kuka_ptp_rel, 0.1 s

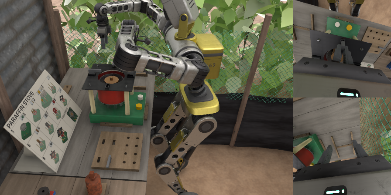R joints 112 69 -104 100 -81 95 42, 423 -363 236, 0 0 -100, -20 -98 0, 64. L joints 112 12 -89 112 -68 87 -92, 296 -23 270, 0 0 -100, 20 98 0, 9. Torso joints 396. Base. Camera 363 1114 947, -10 -79 -60, -99 13 0

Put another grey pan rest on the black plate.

L: PTP_REL {A1 0.28, A2 -0.23, A3 -0.93, A4 0.03, A5 -0.08, A6 -0.94, A7 -0.09}
L: GRIP(6.2)
